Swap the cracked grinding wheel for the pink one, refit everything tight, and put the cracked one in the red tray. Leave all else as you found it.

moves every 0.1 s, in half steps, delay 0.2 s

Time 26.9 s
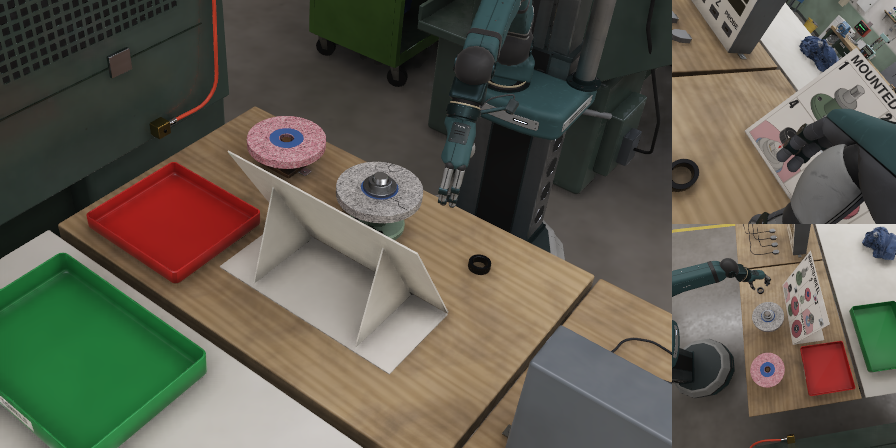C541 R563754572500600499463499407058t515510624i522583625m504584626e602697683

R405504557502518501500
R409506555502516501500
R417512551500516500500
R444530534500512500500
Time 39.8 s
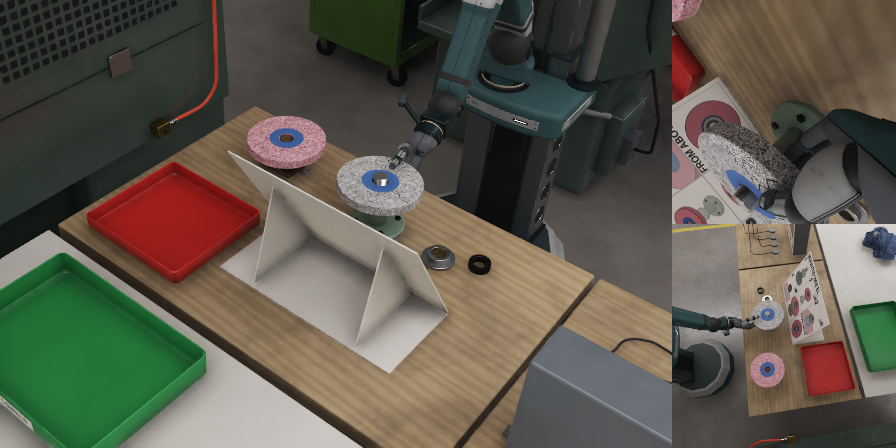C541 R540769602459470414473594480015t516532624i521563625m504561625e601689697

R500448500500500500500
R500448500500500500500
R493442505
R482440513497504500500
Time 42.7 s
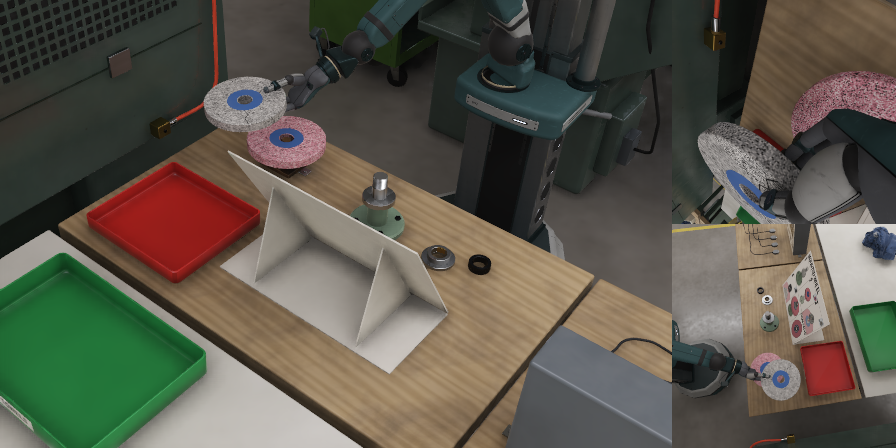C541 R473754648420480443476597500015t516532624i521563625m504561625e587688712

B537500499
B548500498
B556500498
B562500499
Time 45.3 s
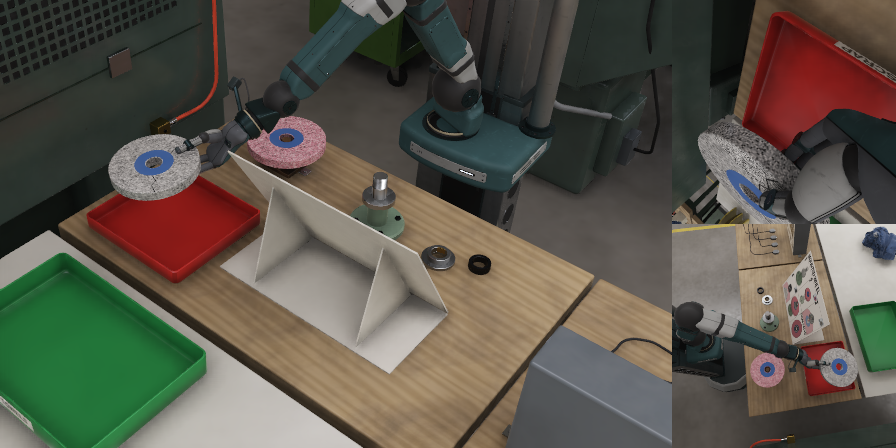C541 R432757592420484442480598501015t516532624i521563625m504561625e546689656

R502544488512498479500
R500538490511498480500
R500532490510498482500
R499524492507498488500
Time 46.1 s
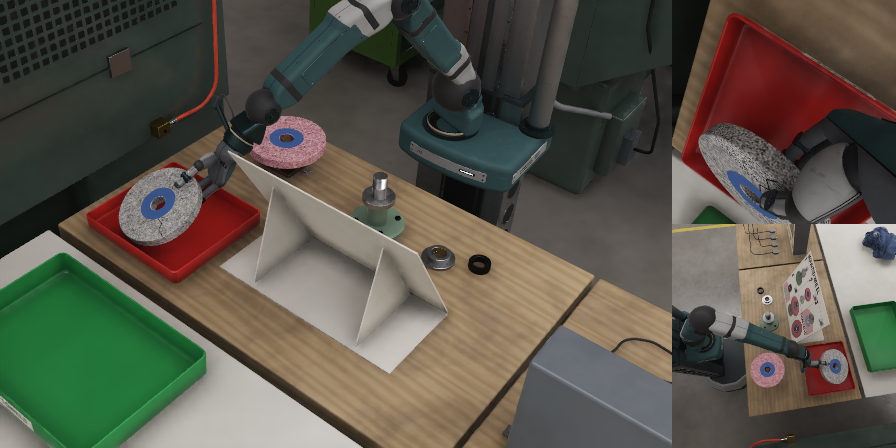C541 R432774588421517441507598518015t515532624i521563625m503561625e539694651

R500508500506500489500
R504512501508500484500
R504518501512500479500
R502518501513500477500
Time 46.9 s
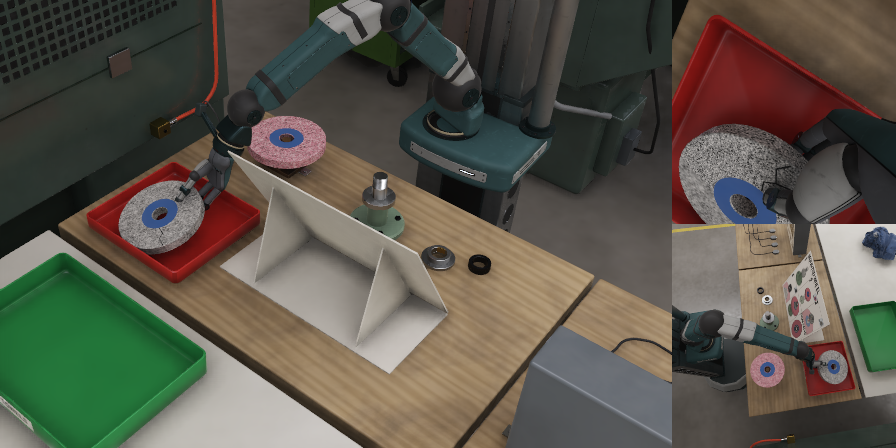C541 R432781588427541445528591531013t515536623i521565626m503563627e534699647

Rt501498501i499501500m499500500
R499500502501500498500t501495501i500502499m500501499
Rt500494500i500503499m500503499
Rt500488501i500506499m500509498
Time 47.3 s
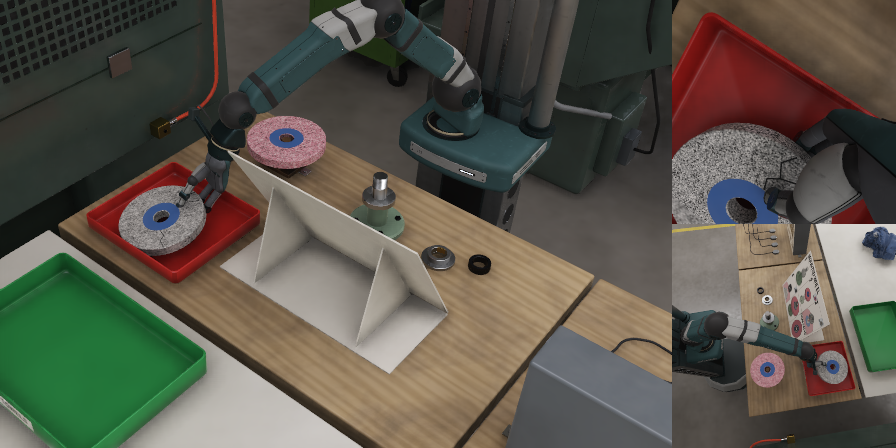C541 R432784587430548447534588535016t514536622i521568626m503566628e532702646

Rm501507497
R503498503
R503498503501500498500t501497501m502501498
R503498505504500495500t501498501i500497500m501498500
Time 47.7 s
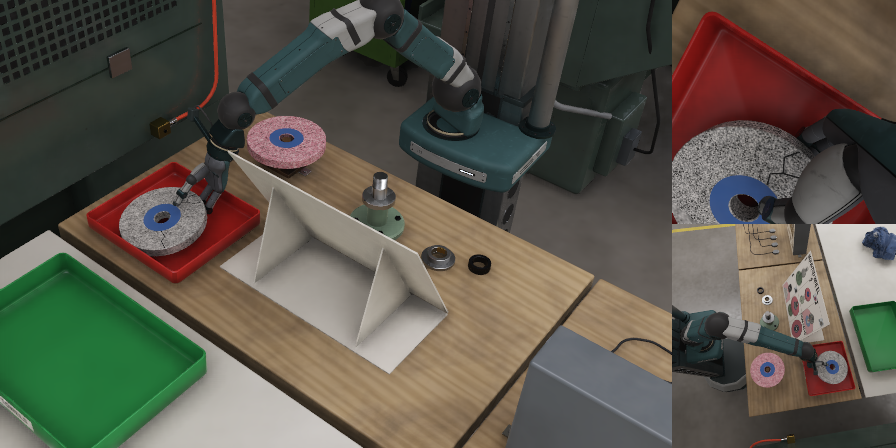C541 R432784587430548447534587535037t515524624i521577625m503575625e531702646

R506498508506500489500i500496499m500497500
R510498510511500483500i500495499m500496500
R510498510513500477500i500495499m500497500
R508502509516500474500i500495500m500497500
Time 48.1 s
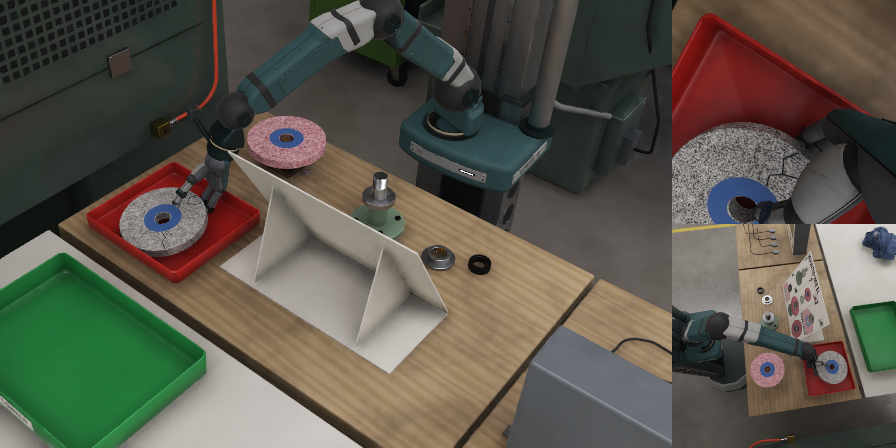C541 R433785588432551448537586536039t515522625i521577625m504575625e531702646

R506502508516500474500
R505504507516500474500i500495500
R503504505516500474500m500498500
R503504505516500474500
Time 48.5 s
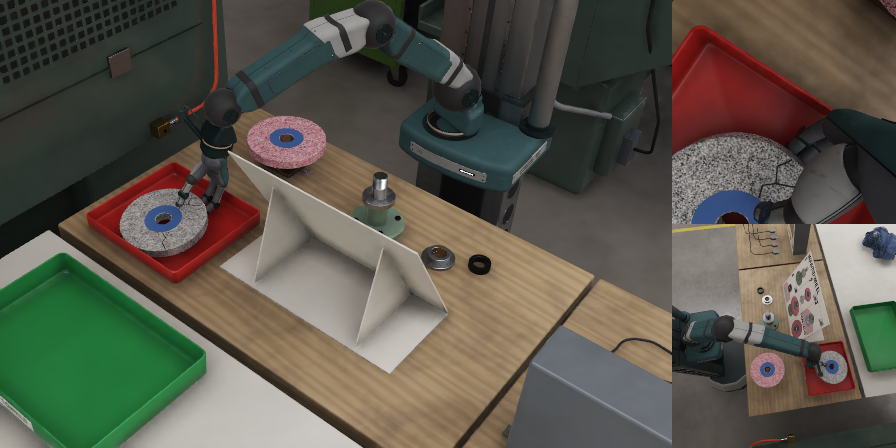C541 R435786590443569455552573545037t515521625i521575625m504573625e525710642

R506502505516502474500i500496500
R508502506515502476500
R509504508513500477500i499496500
R512502510510500482500
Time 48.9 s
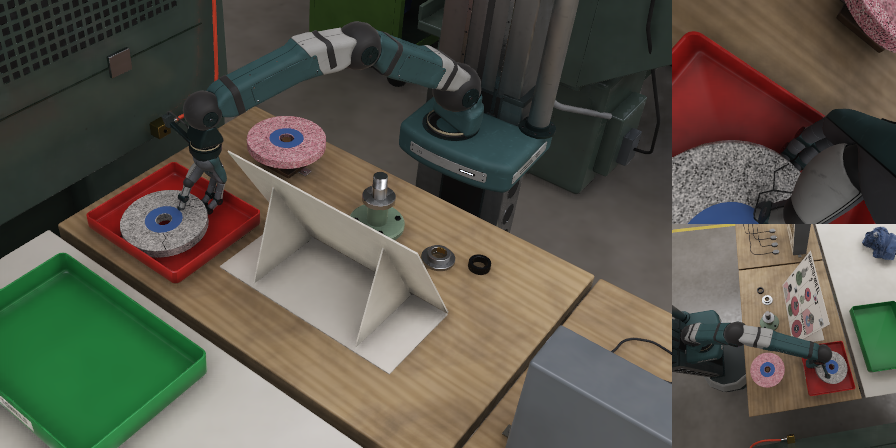C541 R436788591455581462562559552036t515521625i521574625m504572626e520719639

R515498510507500488500
R512498507t500504499
Rt500501500i501500500m500501500
Ri501502500
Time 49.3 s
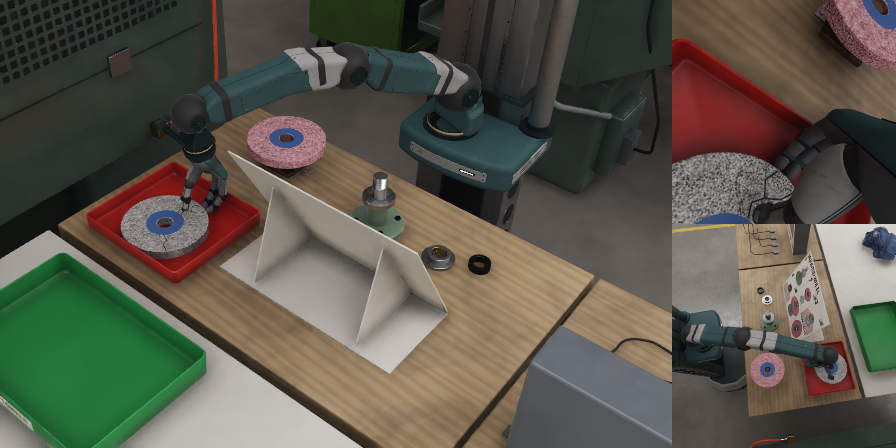C541 R439788593465588469569547555036t515520625i521571626m504571625e516728637

hold
R500496500
R502480501497500503500
R502460501496500507500t500497500i500503500m500503500
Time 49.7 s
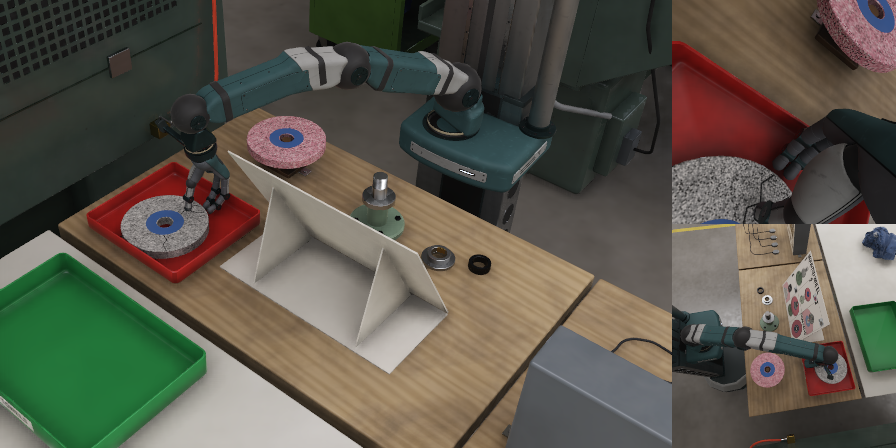C541 R439788593466589469569546556036t515521625i521572625m504572625e516728637

R503438503491500514500
R503426503488500521500
R505422504483500527500
R507430504481500533500
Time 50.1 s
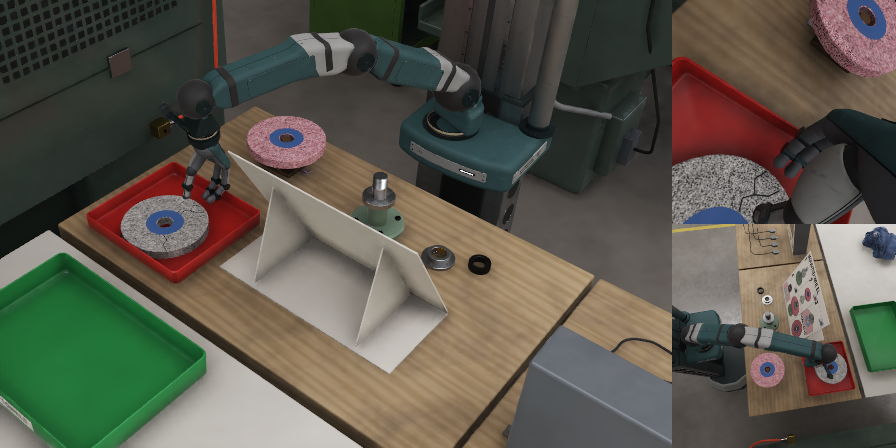C541 R439777593458583464564555553041t515519625i521575625m504575625e521716640

R511440506481500533500
R515446507481500533500
R522458511481500533500
R534470515481500533500
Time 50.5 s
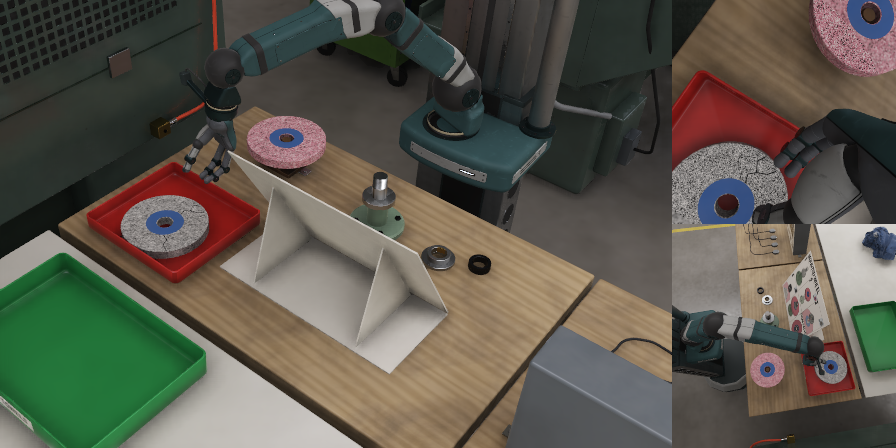C541 R440765594442568455551573545041t515519625i521575625m504575625e532701647

R545484521481498533500
R552494525481498533500
R561504526481498533500
R565510527480498530500
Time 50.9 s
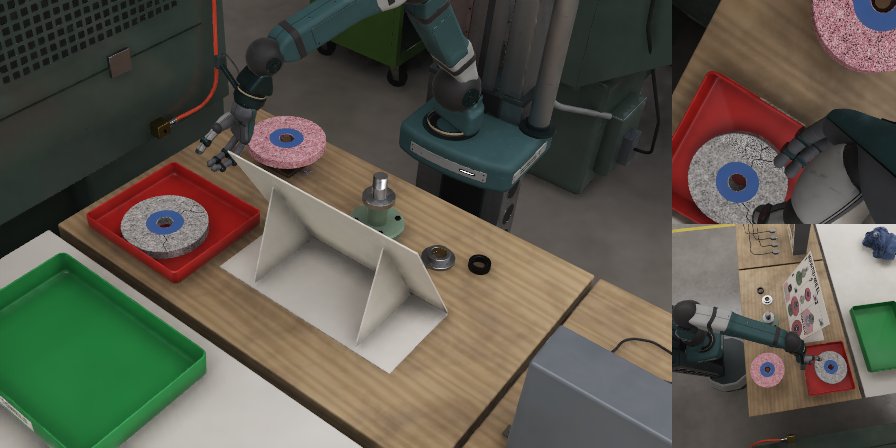C541 R447758597429545446531589533041t515518625i521575625m504575625e548688656

R567512529480498530500
R564514529479498532500
R560512528480498530500
R552512525483498527500
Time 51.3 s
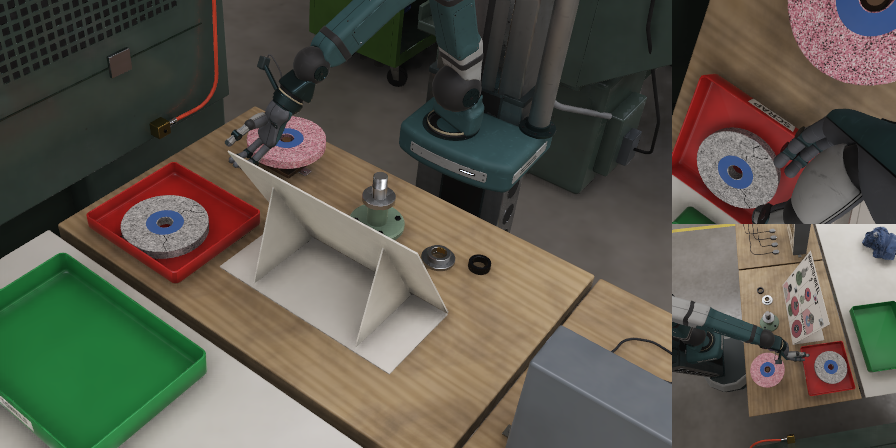C541 R460759603422519440509598519041t515518625i521575625m504575625e564680666

R540508517486498520500
R530506511491498514500
R515502507495500506500
R504500501497500503500
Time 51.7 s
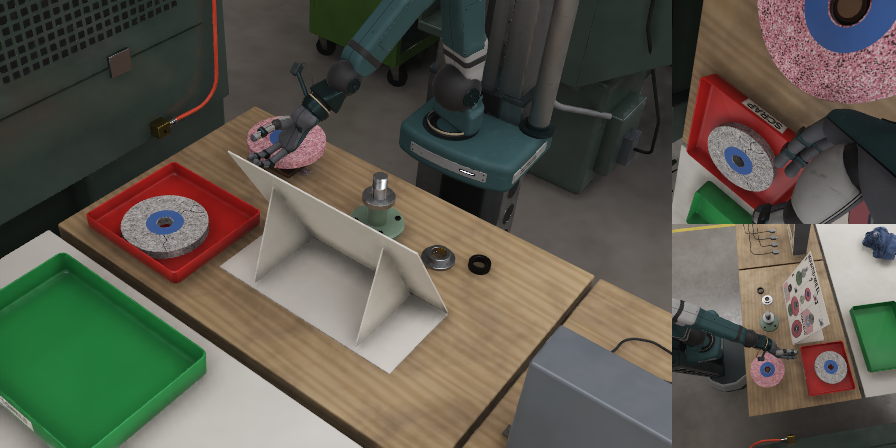C541 R470760608421497438490599507041t515518625i521575625m504575625e574678672

hold
hold
R500500500
B494500500
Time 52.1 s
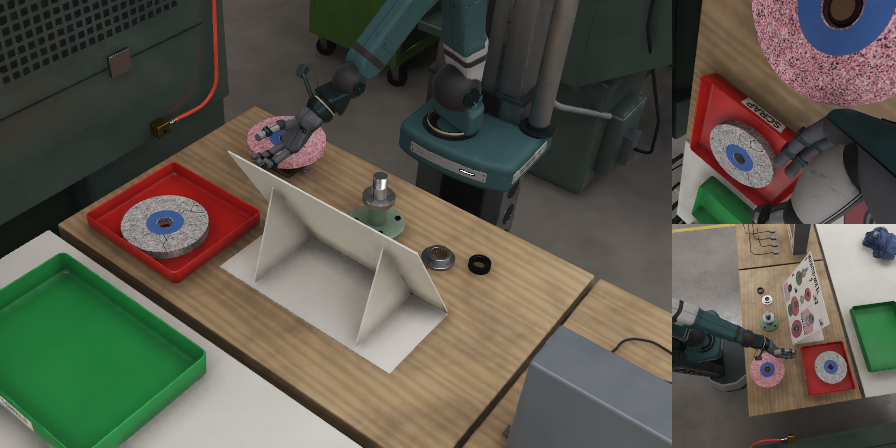C541 R471760608421495438489599506041t515518625i521575625m504575625e574678672

B482500500
B469500500
B457500500
B448500501
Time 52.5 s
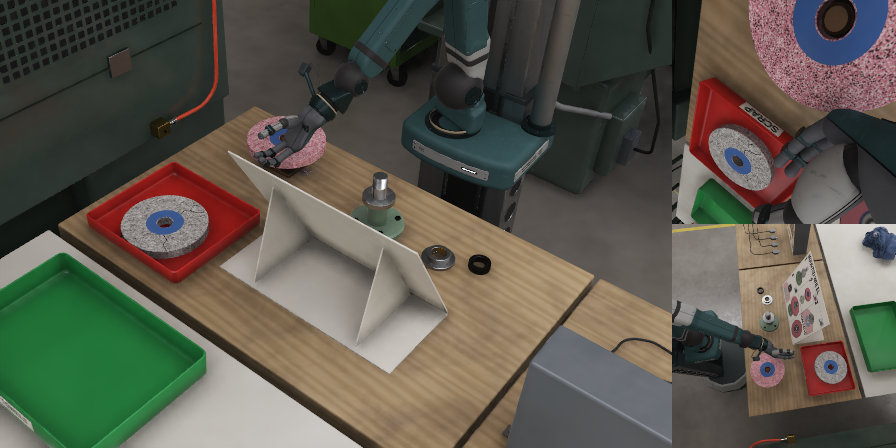C541 R475761613421495438489599506041t515518625i521575625m504575625e578678678

B440500501
B435500501
B432500500
B434500500
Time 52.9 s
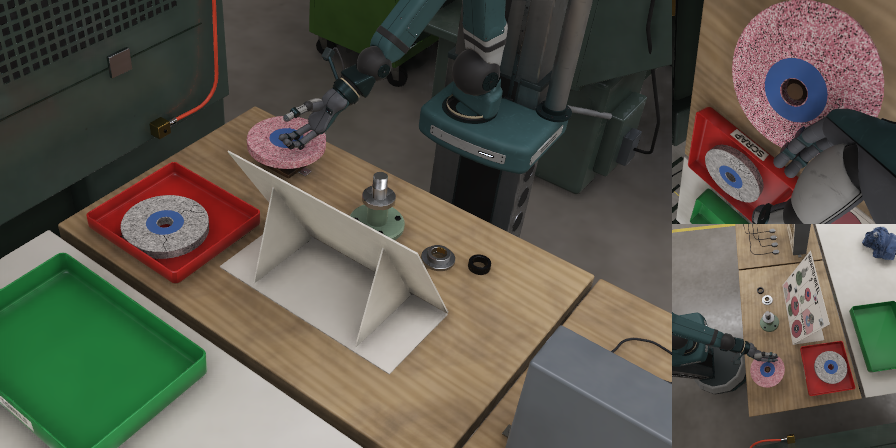C541 R487761629421495438489599506041t515518625i521575625m504575625e588678691

B438500500
B445500500
B452500500
B463500500
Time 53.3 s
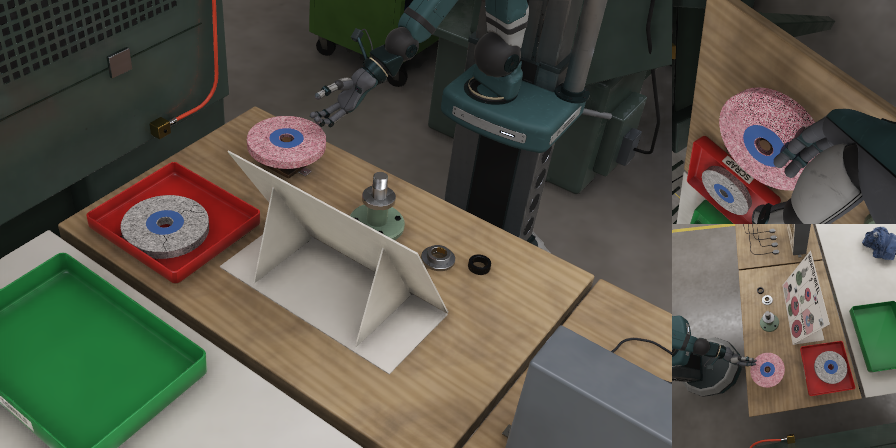C541 R503760651421495438489599506041t515518625i521575625m504575625e604678713

B476500501
B489500500
R497502497
hold
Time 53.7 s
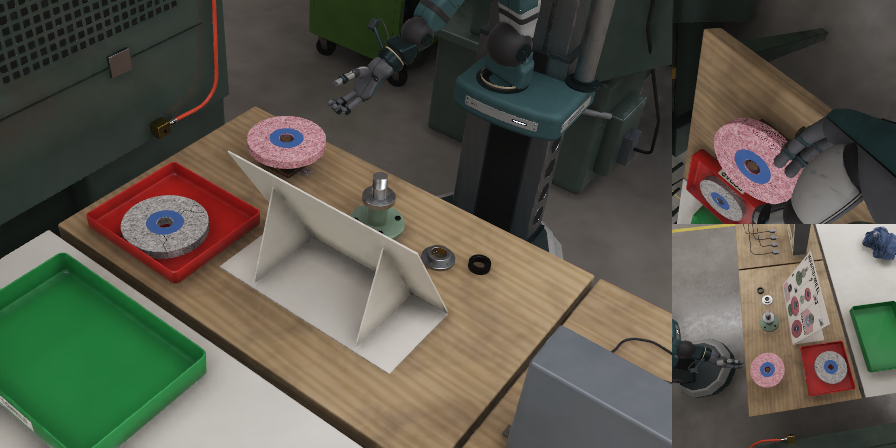C541 R511760662422495438489599506041t515518625i521575625m504575625e614678726

hold
hold
R498516499
R497536497
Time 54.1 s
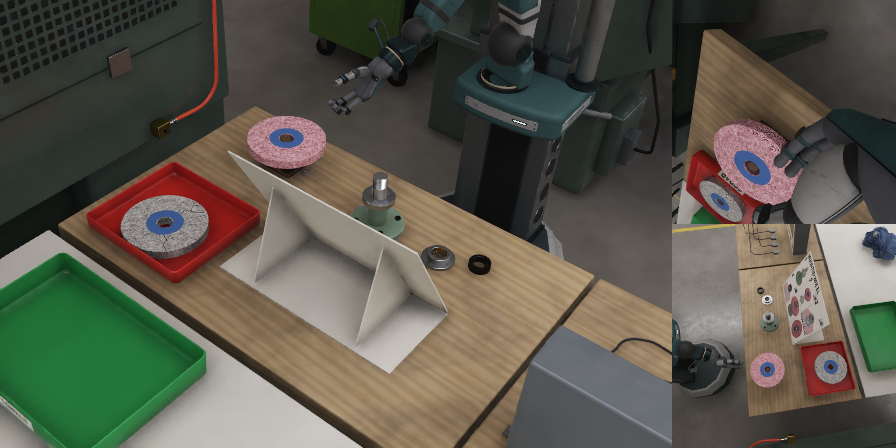C541 R511760662421495438489599506041t515518625i521575625m504575625e614678726

R495558496
R494570495
R489574491
R481568485
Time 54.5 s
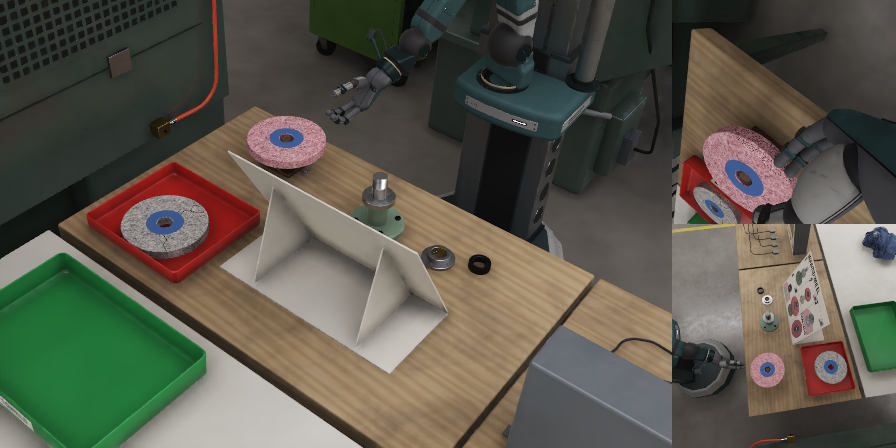C541 R510769661421495438489599506041t515518625i521575625m504575625e609679723

R468544479
R457520473
R452506471
R453502469
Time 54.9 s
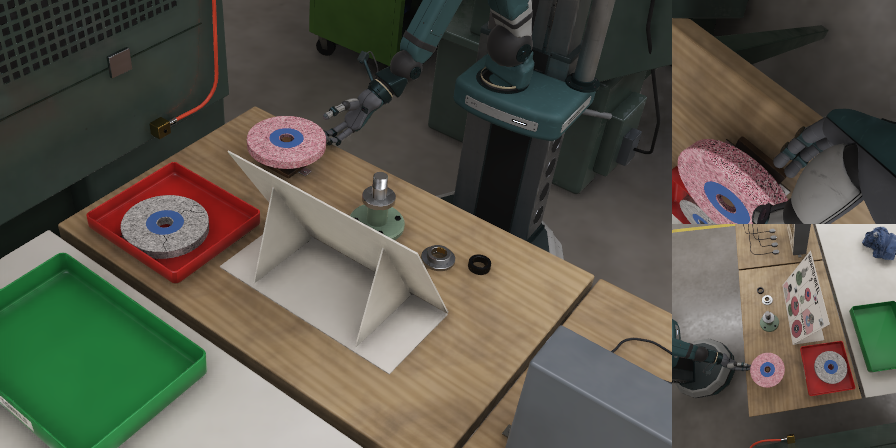C541 R505780658422495438489599506041t515518625i521575625m504575625e596683715

R459502474
R470502480m500501500
R483502489
Rm500502500
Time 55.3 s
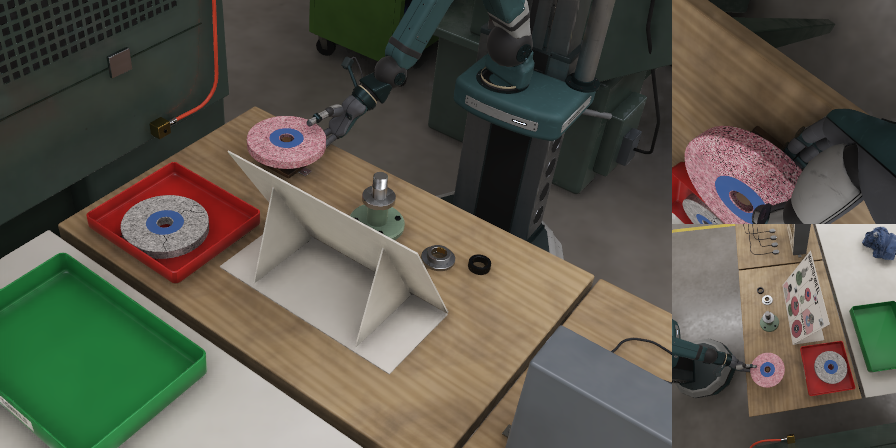C541 R496781652422495438489599506041t515518625i521575625m504574625e590687711

hold
R500502500502500501500t500506500i500495500m500496500
Rm500495500
Rt500506500i500495500m500495500
Rt500505500i500495500m500495500
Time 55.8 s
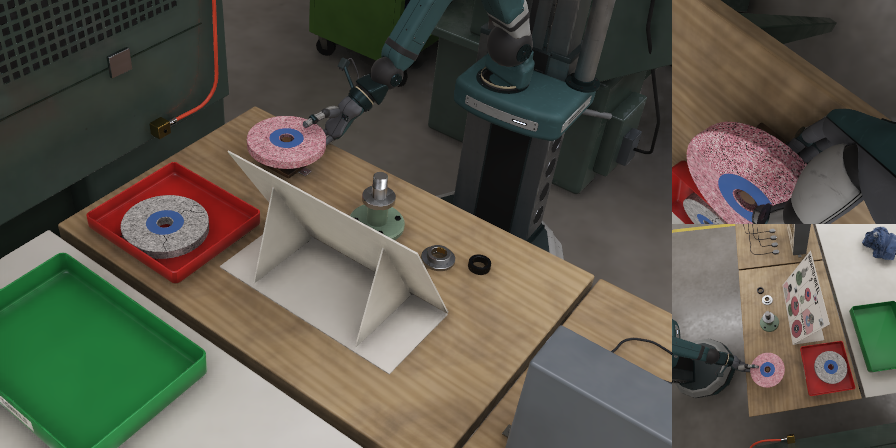C541 R495781651422496438489599507039t515520625i521574626m504573625e589688710

Rt500505500i500495500m500495500
R500500500500500500500t500505500i500494500m500495500
Rt500505500i500494500m500495500
Rt500505500i500497500m500495500
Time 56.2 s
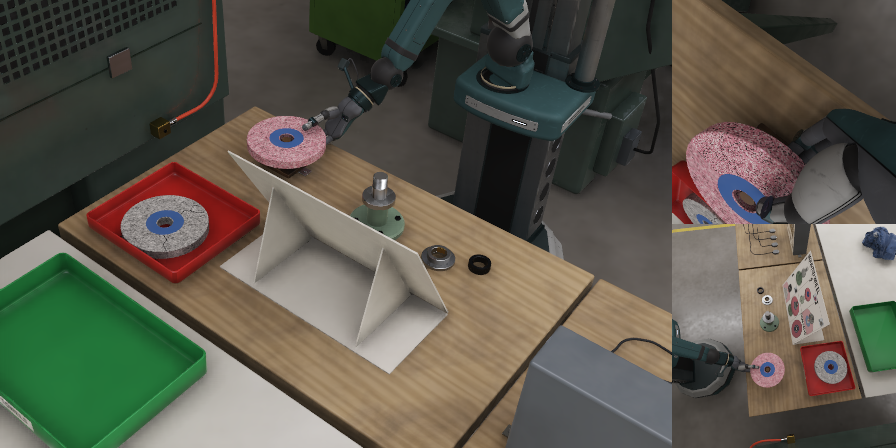C541 R494781651422495438489599507025t515527625i521567626m504566625e588688710

Rt500505500i500500499m500495500
Rt500506498i499494498m500498499
R500498500t501516494i499487496m500495497
Rt502526489i499481493m500491495
